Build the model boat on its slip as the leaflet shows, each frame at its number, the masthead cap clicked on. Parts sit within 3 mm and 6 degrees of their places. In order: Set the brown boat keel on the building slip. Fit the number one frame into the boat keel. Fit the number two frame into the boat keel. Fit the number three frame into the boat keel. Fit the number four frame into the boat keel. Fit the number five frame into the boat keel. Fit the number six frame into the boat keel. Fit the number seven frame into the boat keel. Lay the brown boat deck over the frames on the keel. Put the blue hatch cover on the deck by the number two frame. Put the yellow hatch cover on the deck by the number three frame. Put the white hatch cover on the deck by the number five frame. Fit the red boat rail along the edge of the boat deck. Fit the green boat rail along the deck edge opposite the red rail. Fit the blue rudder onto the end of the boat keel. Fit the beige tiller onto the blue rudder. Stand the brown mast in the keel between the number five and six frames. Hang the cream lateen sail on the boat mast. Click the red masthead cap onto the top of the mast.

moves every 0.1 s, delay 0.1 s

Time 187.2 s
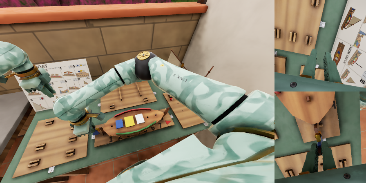C549 R446622290502600500527499404019e508545317 L388595328500600501474499597016e386544255 E476549

R500499500
hold
R500492500
R500482500
R503477501500501500500
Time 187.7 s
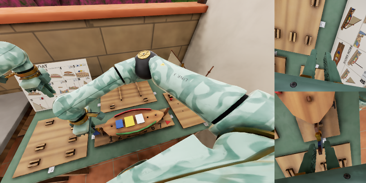C549 R446620290502600500527499404019e508544317 L388595328500600501474499597016e386544255 E476549

R507478502500503500510
R518484507500505501500
R531490513500508501500
R543495517500510501500
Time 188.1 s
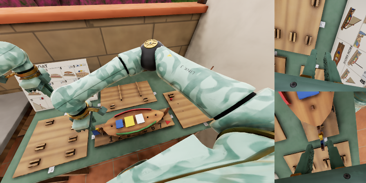C549 R453612294500600500519500402029e516536322 L388595328500600501474499597016e386545255 E476549

R549497520500512501500
R552499521499512501500
R552500521499512501500
R552500521500512501500
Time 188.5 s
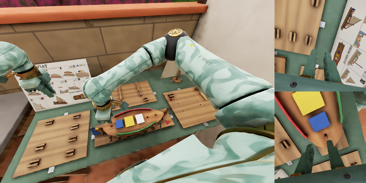C549 R471611301498600500505500400029e531533329 L388595328500600501474499597016e386544255 E476549

R552500521500512501500
R552500522500512501500
R552501522500512501500
R552501521500513501500
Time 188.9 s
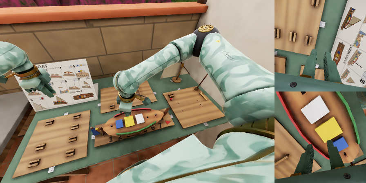C549 R495611311495600500485500401029e562532332 L388595328500600501474499597016e386544255 E476549

R553500521500513501500
R552500521501512501500
R553500522501512501500
R552500522501512501500
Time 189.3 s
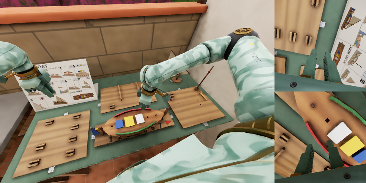C549 R516610320492600502468499405029e589533326 L388595328500600501474499597016e386544255 E476549

R552500522501512501500
R552500521501512501500
R552501522501512500500
R553501522501512500500
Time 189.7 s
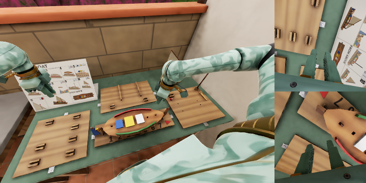C549 R537610329490599505452499412029e610537311 L388595328500600501474499597016e385545255 E476549

R553500522501513501500
R552500522501513501500
R553500522501512501500
R553500522501512500500
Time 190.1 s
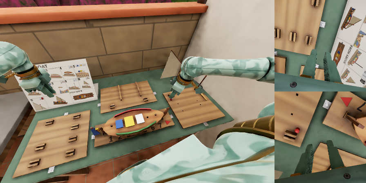C549 R558611338489599508437499423029e623541295 L388595328500600501474499597016e385545255 E476549

R552500522501512500500
R552500522502512501500
R552500522502512501500e508507478
R552499521502512500500
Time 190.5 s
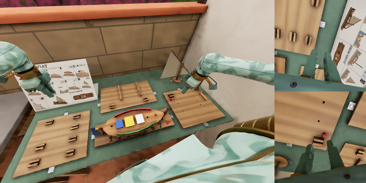C549 R580611347489599511424499435029e628543284 L388595328500600501474499597016e385544255 E476549

R552499522502513500500
R552500522502513500500
R551500522502512500500
R551500521502512500500
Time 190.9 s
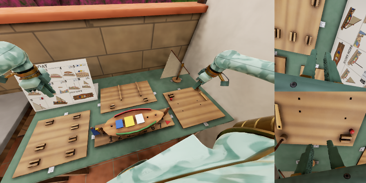C549 R602611357490598515414499449029e630544281 L388595328500600501474499597016e385544255 E476549

R550500521502512500500
R544506519502511500500
R537515517502510500500
R529527513502510500500
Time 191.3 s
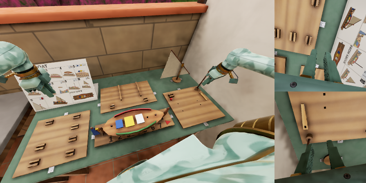C549 R620614365492598519407499464029e628543285 L388595328500600501474499597016e385544255 E476549

R522537510502510500500
R514540506502509499500
R507539504502509499500
R503532502501507500500
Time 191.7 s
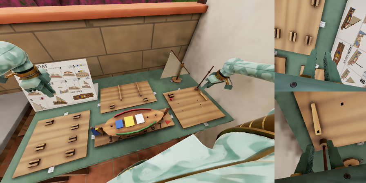C549 R627630368494598521403499477029e625543292 L388595328500600501474499597016e385544255 E476549

R500525500501504500500
R499515499501502500500
hold
hold
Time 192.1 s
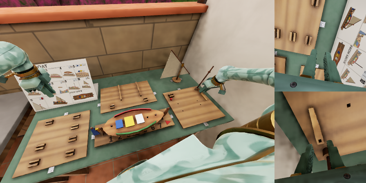C549 R627637368495597522402499481029e623544295 L388595328500600501474499597016e385544255 E476549

R500500500
R500500500
R500501500
R500506500
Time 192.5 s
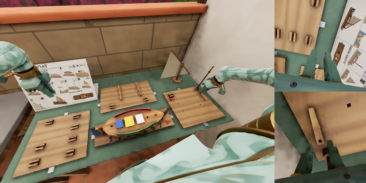C549 R627637368495597522402499481029e623544295 L388595328500600501474499597016e385544255 E476549

R500511500
R499513500
R500510500
R500506500
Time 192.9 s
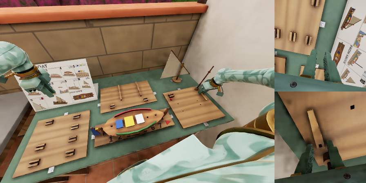C549 R627642368495597522402499481029e621545298 L388595328500600501474499597016e385544255 E476549

R500503499
hold
hold
R500499500500500500472
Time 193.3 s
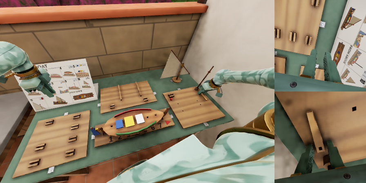C549 R627643368495597522402499481029e620546299 L388595328500600501474499597016e385544255 E476549

hold
hold
hold
hold
R500491499500499500500
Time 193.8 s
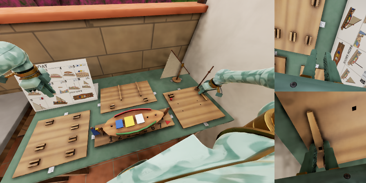C549 R627643368495597522402499481016e620546299 L388595328500600501474499597016e385544255 E476549

R500479499500497500500
R497466498500494500500
R494456497500491500500
R489453495499490500500
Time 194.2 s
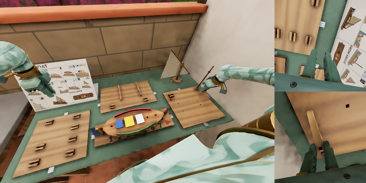C549 R626633368494597522403500475016e624544294 L388595328500600501474499597016e385544255 E476549

R484454493499489500500
R478461491499490500500
R474468489499491500500
R468475487499491500500
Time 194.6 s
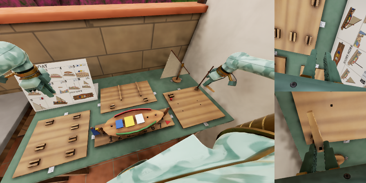C549 R619615365491597521408500461016e628542285 L388595328500600501474499597016e385544255 E476549

R463481484499490501500
R457488482499489501500
R452494480499489500500
R449498479499489500500
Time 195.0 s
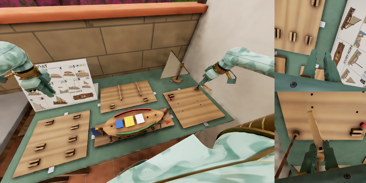C549 R601607357489598519415500447016e630541280 L388595328500600501474499597016e385544255 E476549

R447500477499488501500
R447500477499488501500
R447500477499488501500
R447501477498488500500
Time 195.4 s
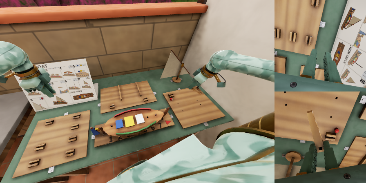C549 R582607349486598517424500435016e630541281 L388595328500600501474499597016e385544255 E476549

R447500477498488500500
R448500477499488500500
R448500477499488501500
R449500477499488501500
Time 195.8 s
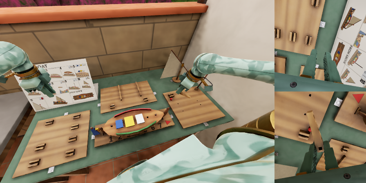C549 R558607338484598512438500422016e625541291 L388595328500600501474499597016e385544255 E476549

R448500478499488500500e481498534
R449500478500488500500e476496536
R449499478500488500500
R449500477499488500500
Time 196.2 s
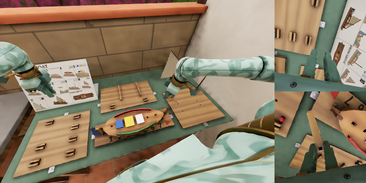C549 R536607329482598509452500412016e615540307 L388595328500600501474499597016e386545255 E476549

R449499478499488500500
R449499478500489501500
R449499477500489501500
R449500477499488500500
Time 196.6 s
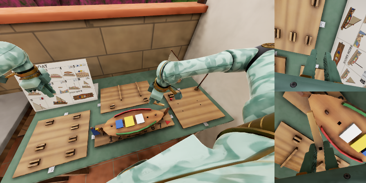C549 R515607320482598506468499405016e596540322 L388595328500600501474499597016e385545255 E476549

R449500478499488500500
R449499479500489500500e444497522
R449499478500489501500e442497516
R449499478500488501500
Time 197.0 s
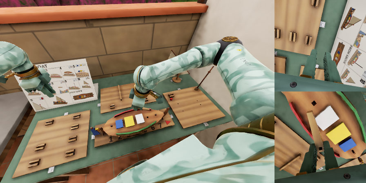C549 R494607311482598502484499401016e571538331 L388595328500600501474499597016e386544255 E476549

R449499478499488500500
R449499478500488500500
R449499478500488501500
R449500478500489501500
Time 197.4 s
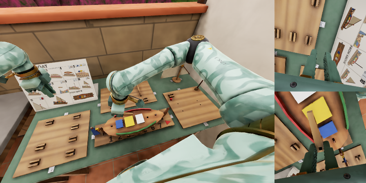C549 R473608302483599499502499400016e547539332 L388595328500600501474499597016e386545255 E476549

R450500479499489501500
R454501481500490500500
R459502483500491500500
R465503486500492501500
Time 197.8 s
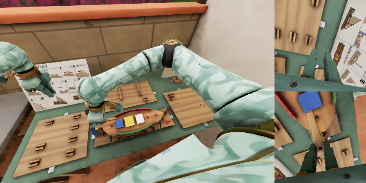C549 R454609294484599496517499401016e526541327 L388595328500600501474499597016e386545255 E476549

R472505488500493501500
R482508492500495501500
R491510497500497501500
R497508500
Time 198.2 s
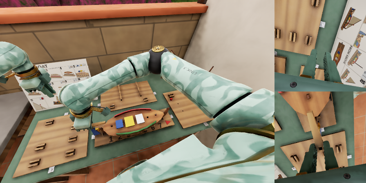C549 R445612290484599494524499403016e518545323 L388595328500600501474499597016e386545255 E476549

hold
hold
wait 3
R501501499
R501503499501500499500
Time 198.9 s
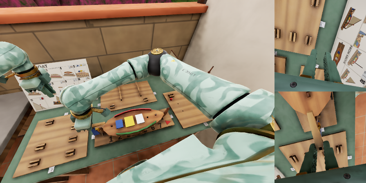C549 R445613291483598494525499403016e518546323 L388595328500600501474499597016e386545255 E476549

R501505499
R501505500
R501506499
R501506499
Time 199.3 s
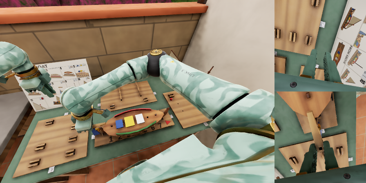C549 R445615291484599495525499403016e518546323 L388595328500600501474499597016e386545255 E476549

R500506499
R500505500
R501505500
R501504500
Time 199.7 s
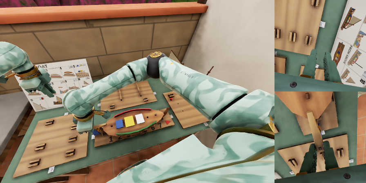C549 R445617291484599495525499403016e518549323 L388595328500600501474499597016e386545255 E476549

hold
hold
R500501500500500500513
hold
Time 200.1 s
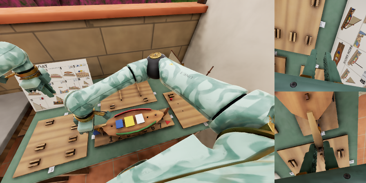C549 R445618291484599495525499403016e518549323 L388595328500600501474499597016e386545255 E476549

hold
hold
R501494499
R500485499
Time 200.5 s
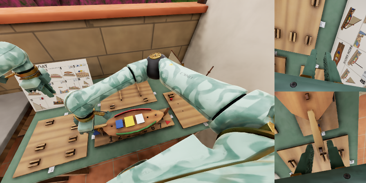C549 R445618291484599495525499403029e518549323 L388595328500600501474499597016e386545255 E476549

R500478500
R500477500
R500482500
R500491500
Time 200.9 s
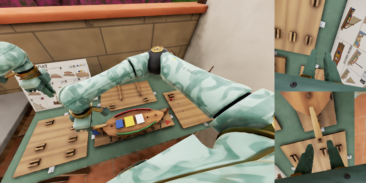C549 R445609291484599495525499403029e518543323 L388595328500600501474499597016e386545255 E476549

hold
hold
B500499501
B498493507
B495482518
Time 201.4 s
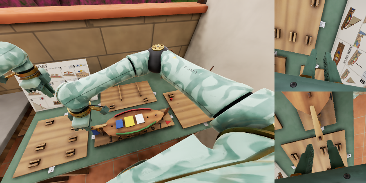C549 R445609291484599495525499403029e518542323 L388595328500600501474499597016e386545255 E476549

B492470529
B490460538
B489455544
B489454545
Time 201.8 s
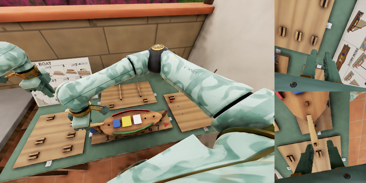C549 R445609291484599495525499403029e519542324 L388595328500600501474499597016e387545254 E476549

B490458541
B491466534
B493477523
B497489510
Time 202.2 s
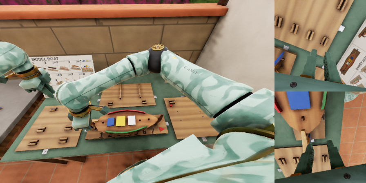C549 R445609291484599495525499403029e518542323 L388595328500600501474499597016e385545254 E476549

hold
R499500500
hold
hold
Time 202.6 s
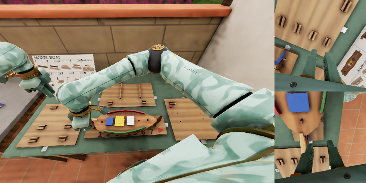C549 R445609291484599495525499403029e519542323 L388595328500600501474499597016e386545255 E476549

hold
hold
R501489500500502500494
R503476501500503500500
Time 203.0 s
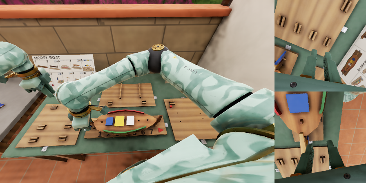C549 R445609291484599495524499403029e519541323 L388595328500600501474499597016e386545255 E476549

R507467503500504499500
R511464504500505499500
R517465506500506499500
R522468509500506499500
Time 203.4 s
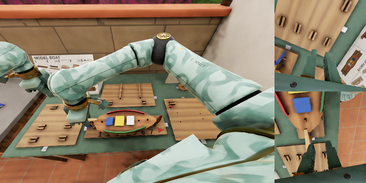C549 R449595292484599497518499402023e523530325 L388595328500600501474499597016e386545255 E476549

R528472511500505498500
R533476513500505498500
R538480515500506498500
R542484517500507499500
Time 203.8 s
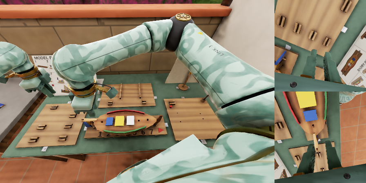C549 R461584298486599498510500400023e536521328 L388595328500600501474499597016e386545255 E476549

R546488518500507498500
R549491519499507498500
R551494520499507498500
R552497520500507498500
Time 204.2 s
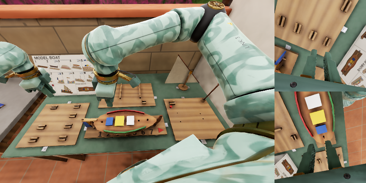C549 R480579305487599499499499400023e558518330 L388595328500600501474499597016e386545255 E476549

R551499520500507498500
R551500520500508498500
R551501520499508498500
R552500520499507498500
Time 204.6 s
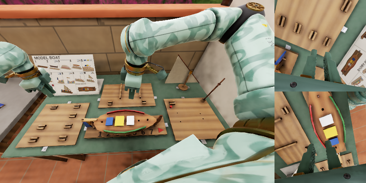C549 R501578313488599500488499401023e581520326 L388595328500600501474499597016e386545255 E476549

R551500520500507497500
R551500519500507497500
R552500519500507498500
R552500518500508498500
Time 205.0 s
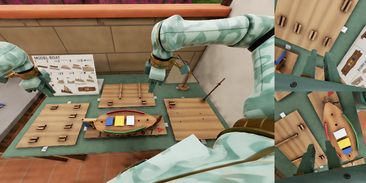C549 R522578322490599500478498402023e602525317 L388595328500600501474499597016e386545255 E476549

R553501517499508498500
R553501516499507498500
R553501515500507498500
R553500514500507498500
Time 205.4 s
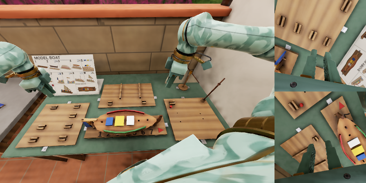C549 R540578328491600500469497405023e614531307 L388595328500600501474499597016e386545255 E476549

R554500513500507498500
R554500513499508498500
R553500513499508497500
R553500513499507497500
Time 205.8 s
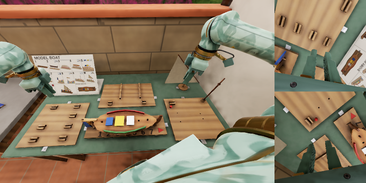C549 R565578334492600501458497409023e626539290 L388595328500600501474499597016e385545255 E476549

R554501513499507498500
R554501513500508498500
R555501512500508498500e505510483
R554501513499507498500e504509488
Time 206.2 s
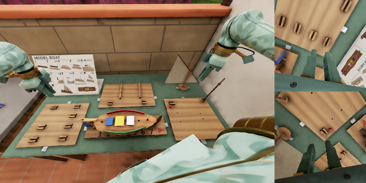C549 R587578340494600500449497414023e629543282 L388595328500600501474499597016e385545255 E476549

R554501513499507498500e502506493
R553502513500507498500
R550503511500507498500
R546504510499507498500
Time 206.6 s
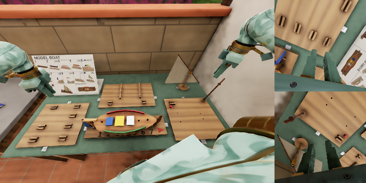C549 R608579346495600500440497420023e630544279 L388595328500600501474499597016e385544255 E476549

R538504508499506498500
R529506507500504498500
R519509504
R510511502500502499500
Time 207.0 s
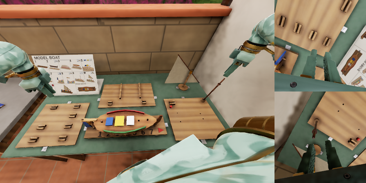C549 R622581349497600499435497424023e630544280 L388595328500600501474499597016e385544255 E476549

R504507500
hold
hold
hold
